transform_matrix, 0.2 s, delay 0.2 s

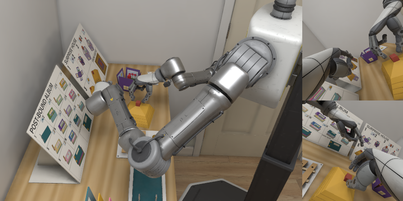R 531 89 108, 14 16 -98, 93 30 19, 33, tips 14 25 134, 25 74 136, 7 75 136, -11 44 71. L 633 195 133, 28 -42 -86, -48 72 -51, 0, tips 27 -85 102, 31 -119 131, 5 -43 70, -11 -41 64. Base. Camera -61 1054 975, 38 -70 -61, -85 -52 6
right matrix: -0.326 0.934 0.144 0.531 0.940 0.304 0.155 0.089 0.102 0.186 -0.977 0.108; gripper: 0.033; thumb: 0.014 0.025 0.134; index: 0.025 0.074 0.136; middle: 0.007 0.075 0.136; ring: -0.011 0.044 0.071
left matrix: -0.832 -0.478 0.282 0.633 -0.555 0.715 -0.424 0.195 0.001 -0.510 -0.860 0.133; gripper: 0.000; thumb: 0.027 -0.085 0.102; index: 0.031 -0.119 0.131; middle: 0.005 -0.043 0.070; ring: -0.011 -0.041 0.064
base: 0.000 0.000 0.000

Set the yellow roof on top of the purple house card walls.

right matrix: -0.327 0.934 0.142 0.531 0.939 0.305 0.157 0.089 0.103 0.185 -0.977 0.088; gripper: 0.017; thumb: 0.016 0.033 0.134; index: 0.025 0.064 0.135; middle: 0.007 0.066 0.136
left matrix: -0.832 -0.478 0.282 0.633 -0.555 0.715 -0.424 0.194 0.001 -0.510 -0.860 0.133; middle: 0.006 -0.043 0.069
